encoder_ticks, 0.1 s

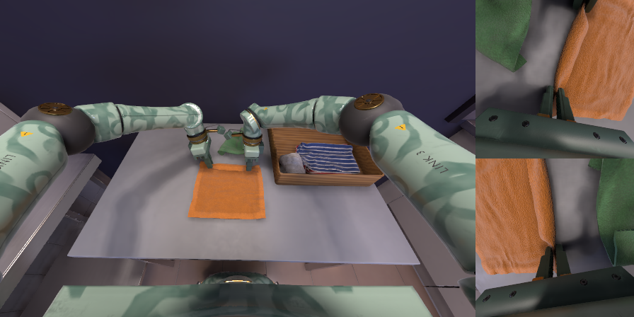R joints 95 4 -121 59 -87 79 -64, 518 -44 816, -20 3 -98, 98 0 -20, 8. L joints 91 20 -113 66 135 -77 -29, 530 113 817, -20 -20 -96, -98 0 21, 8. Torso joints 309. Base. Head 0 52. Camera 152 0 1338, 62 0 -79, 0 -100 0
3124,2092,667,2723,1055,2951,1315,8,3089,2272,758,2794,3581,1178,1718,8,309,0,0,2048,2048,2640

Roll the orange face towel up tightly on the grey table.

3117,2084,667,2701,1063,2968,1293,8,3083,2269,759,2787,3589,1169,1716,8,309,0,0,2048,2049,2639
